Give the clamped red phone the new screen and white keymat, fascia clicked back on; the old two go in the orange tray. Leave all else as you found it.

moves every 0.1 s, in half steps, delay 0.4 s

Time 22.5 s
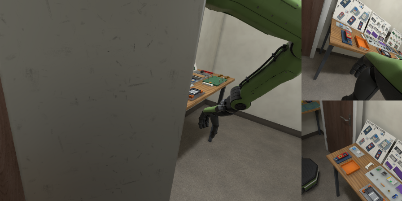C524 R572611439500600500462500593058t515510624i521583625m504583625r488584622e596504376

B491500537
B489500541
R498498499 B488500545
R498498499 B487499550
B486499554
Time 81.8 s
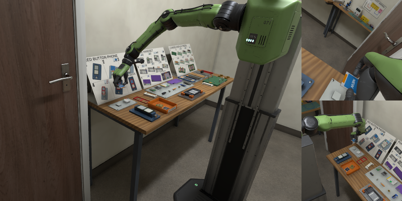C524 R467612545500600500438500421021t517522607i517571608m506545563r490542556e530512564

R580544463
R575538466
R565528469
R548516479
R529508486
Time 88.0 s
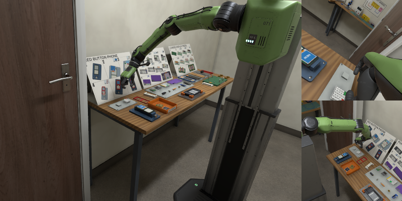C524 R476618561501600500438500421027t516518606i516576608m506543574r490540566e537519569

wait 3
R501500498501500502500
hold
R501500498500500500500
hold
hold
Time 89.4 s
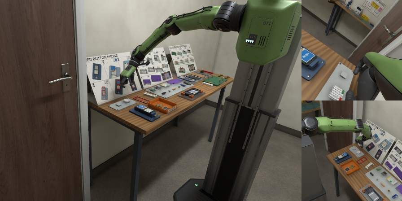C524 R476618562500600500438500421027t516518606i516576608m506543574r490540566e537519569

R500552500e502548501
R498544501e500544500
R498534501e494540498
hold
R500504500
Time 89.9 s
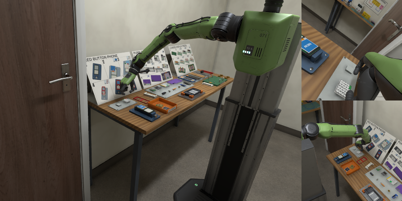C524 R476631561499600501438500422027t516518606i516576608m506543574r490540566e538530569

hold
R502500499
hold
hold
R500510500e500510500
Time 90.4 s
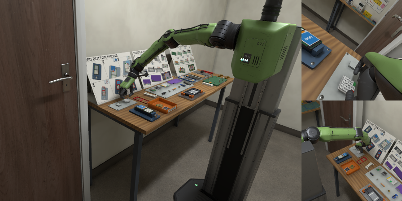C524 R475637562500600500438500421027t516518606i516576608m506543574r490540566e537538569

R500522500e500524500
R500530500e500532500
R498526499e500526500
hold
hold
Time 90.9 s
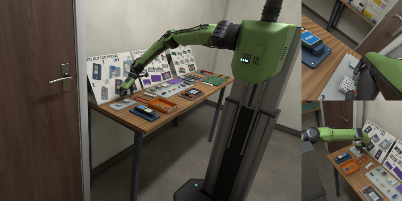C524 R476638562500600500438500421027t516518606i516576608m506543574r490540566e537538569

R502498499
hold
hold
Rt501505500i501495500
hold
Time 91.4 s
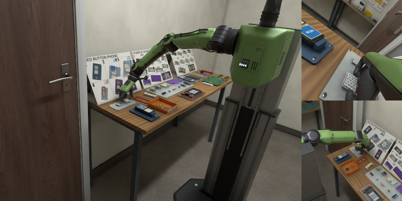C524 R475642562500600500438500421027t516518606i516576608m506543574r490540566e537543569

Ri500495500
Rt500502500i500495500
Rt500497500i500499500
Rt500501499i501496498m500500499r500500499
Rt500505498i501494497m500500497r500500497
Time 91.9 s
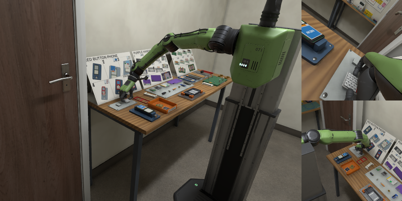C524 R475642562500600500438500421021t517522607i517572608m506543574r490540566e537543569

Rt500509498i501491497
Rm500500497r500500497
Rm500500497r500500497
Rm500500497
Rm500500497r500500497
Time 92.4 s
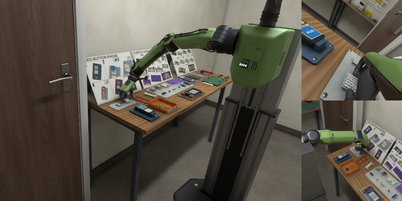C524 R475642562500600500438500421021t517521607i517570608m506543572r490540564e537543569

hold
R500500500m500500497r500501497
R500492500e502492501
R500476500m500500497r500501498e502478501
R501460498e500462500
R502448499m500501498r500501499e498454499
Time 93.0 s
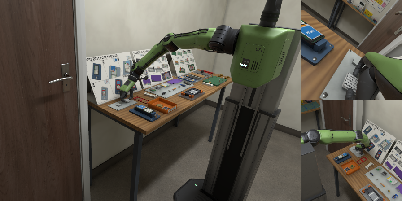C524 R475642562500600500438500421021t517521607i517570608m506543567r490540559e537543569

R502442499e496450499
R502446499e498452499
R502448499m500501500r500501499e498452499
R502450499e500454500
R502450499e500454500
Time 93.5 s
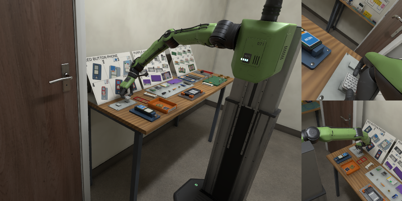C524 R475635562500600500438500421021t517521607i517570608m506544564r490542557e537536569

R502450499e500456500
R502456499e502456501
R502468499e505464504
Re504482501
hold
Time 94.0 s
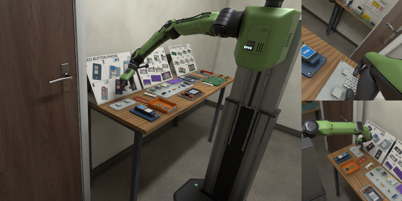C524 R475622562501600500439500421021t517521607i517570608m506545563r490543556e536523569

hold
hold
R500498500
R502498499
R509506492
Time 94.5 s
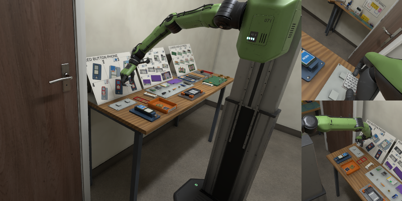C524 R476615561500600500438500421021t517521607i517570608m506545563r490543556e537516569

R515516484
R529532467
R544544448
R557548435500500500500
R565546427
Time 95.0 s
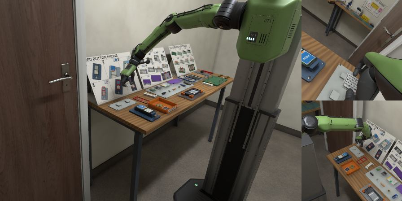C524 R476616561500600500438500421021t517521607i517570608m506545563r490543556e537516569

R566540425499500498500
R564532425
R564524425
R564516425
R562508431499500498500
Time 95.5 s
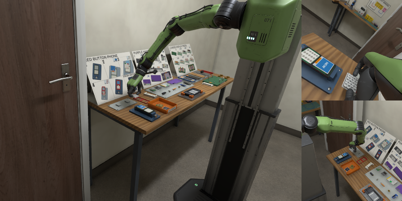C524 R490628546501600500438500421021t517521607i517570608m506545563r490543556e542520572

R556502437
R541498454
R525496472
R510498486
hold
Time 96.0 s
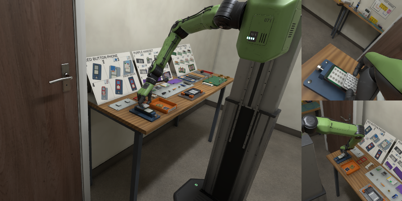C524 R507632527502600499438501422021t517521607i517570608m506545563r490543556e549524574

R500500500
hold
hold
R500508500e496506499
R500518500e496518499
R501526498e498526499
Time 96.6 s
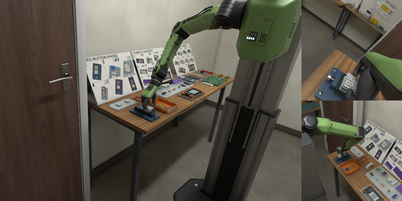C524 R511632522502600499438501422021t517521607i517570608m506545563r490543556e551525575

R501518498e498520499
Re498508499
R500500500
hold
hold
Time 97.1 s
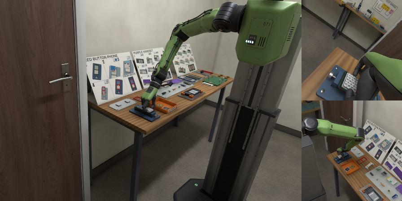C524 R511636522502600499438501421021t517521607i517570608m506545563r490543556e551528575

Rt500504499i501495499
Rt500499500i500499500
Rt500498500i500502500
Rt500497500i500503500
Rt499497500i499504500
hold
Rt499498500i499502500
Ri500502500
Ri500501500
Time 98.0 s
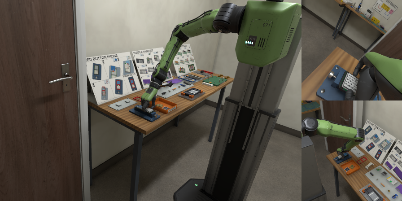C524 R511636521502600499438501422024t517519607i517571608m506545563r490543556e551529575

Rm500500501
Rt501502500m500499505r500498505
Rm500498507r500497506
R500500500m500498508r500498508
R500496500t501502499m500500505
R500488500e498486499
R501480498t500502499m500501501e498480499
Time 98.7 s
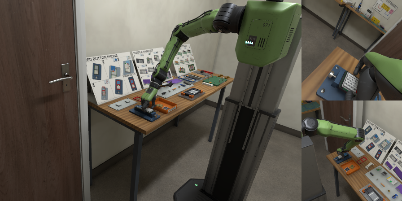C524 R511636522502600499438501422027t516517607i516575608m506544566r490542558e551529575

R501482498m500500501r500500501e500482500
Rt499500500m500500502
Rr500500501
Rr500500501
R500500500
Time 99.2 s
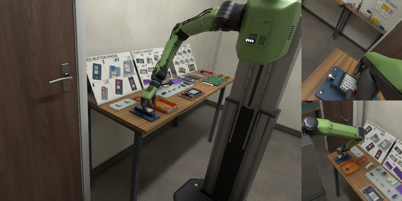C524 R511633521502600499438501421025t517519606i516575608m506544573r490540564e551527575

hold
R499500504t501507500i501492500
R490500512t501511500i501488500
R478500525500498500500
R465500542t501507500
R457502560500496500500t500496500i500499499
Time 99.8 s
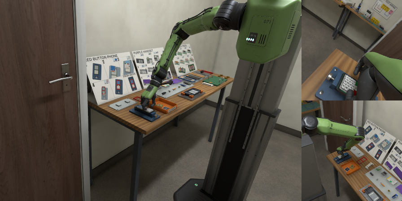C524 R511633521502600499438501421025t516519606i516575608m506544574r490540566e551526575

R457500575499496502500i500499500
R461498584501496502500t500499500
R469496591
R481494592502496501500t500504500
R493492594t500501499i500498499
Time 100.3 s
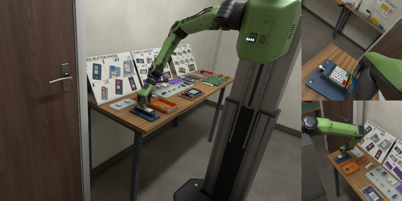C524 R504633530502600499439501420008t517530607i518563608m506544574r490540566e548524574

R502492592501496502500t500504498i501495498m500500498r500500498
R511492584t500501499i500499499m499500500r500500501
R513492569499498502500t500501501i500502501m500500501r500500501
R512494545500498500500t500500501m500500501r500500501
R507498525
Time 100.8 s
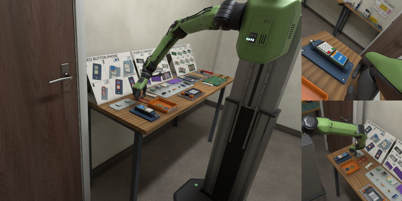C524 R497632554502600500442501418009t517529606i518562608m506544574r490540566e548524574

hold
hold
hold
hold
R500508500e500508500
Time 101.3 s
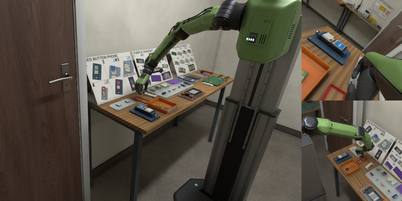C524 R500630569500600499444500417007t517531606i518563608m506544574r490540566e551525575

R500524500e500524500
R500542500e502540501
R500552500e504550501
R498554499e504552501
R498548499e500548500
R498536499e496538499
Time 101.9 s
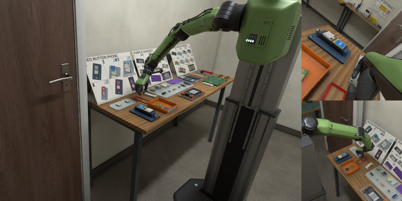C524 R500633569500600500444500417007t517531606i518563608m506544574r490540566e551527575

R498518501e496520499
R500506500
hold
hold
hold
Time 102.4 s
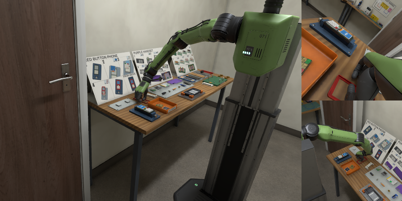C524 R500645569500600500444500417007t517531606i518563608m506544574r490540566e551540575

R500500500t500502500i500497499
Rt500505500i500495500
Ri500495500
Ri500495500
Ri501495500
Rt500501500i501495500
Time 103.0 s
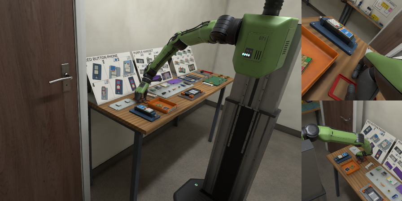C524 R500646569500600500444500417006t517532606i518562608m506544574r490540566e551541575

Rt500501500i501495500
Rt500502500
Rt500499499i500499499
Rt500502498i500497498m500500498r500500498
Rt501503498m500500497r500500497
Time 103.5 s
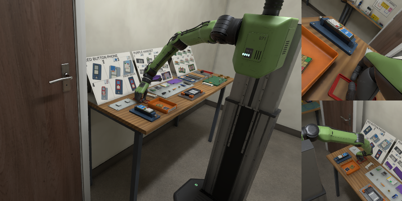C524 R500646569501600500444500417000t517537606i519555608m506543574r490540566e551541575

Rt501504498i501497498m500500497
Rm500500497r500500497
Ri501496498m500500497r500500497
Rm500500497
Rm500500497r500500497
